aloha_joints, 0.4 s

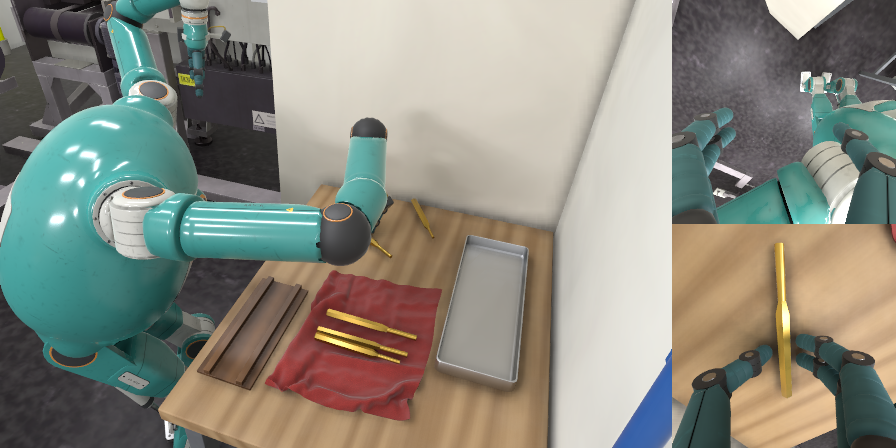R joints 111 57 -71 101 -84 92 48, 506 -113 897, 0 0 -100, -93 -36 0, 25, tips 0 -21 145, 12 21 146, -12 20 147. L joints 103 128 -28 134 -30 113 -39, 197 327 1101, -10 -1 -99, -1 -100 1, 106, tips 0 62 145, 12 -61 146, -12 -61 146. Torso joints 385. Base. Camera 209 -950 1583, 21 77 -60, 97 -26 1
[1.806, 2.236, -0.488, 2.332, -0.526, 1.965, -0.675, 0.84, 0.000, 0.062, 0.145, 0.012, -0.061, 0.146, -0.012, -0.061, 0.146, 1.933, 0.993, -1.233, 1.768, -1.475, 1.614, 0.844, 0.20, 0.000, -0.021, 0.145, 0.012, 0.021, 0.146, -0.012, 0.020, 0.147, 0.385, 0.000, 0.000, 0.000]

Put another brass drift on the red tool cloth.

[1.806, 2.235, -0.488, 2.332, -0.526, 1.965, -0.675, 0.85, 0.000, 0.063, 0.145, 0.012, -0.061, 0.147, -0.012, -0.061, 0.146, 1.932, 0.992, -1.235, 1.766, -1.475, 1.614, 0.852, 0.12, 0.000, -0.016, 0.145, 0.012, 0.017, 0.146, -0.012, 0.015, 0.147, 0.385, 0.000, 0.000, 0.000]
